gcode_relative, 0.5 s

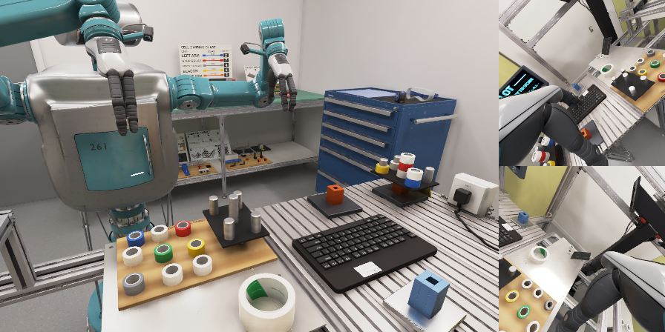R 517 36 339, 0 0 -100, 100 0 0, 96, tips 15 -12 123, 21 106 124, 4 106 125. L 344 455 308, -1 -2 -100, -100 7 1, 96, tips 15 12 123, 24 -105 124, 6 -106 125. Camera 1064 21 453, -84 39 -38, 43 90 0

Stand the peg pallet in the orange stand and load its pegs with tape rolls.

T2 G91 G1 X15.8 Y-10.5 Z-29.4 A-2.6 B0.3 C-8.4 S96.0
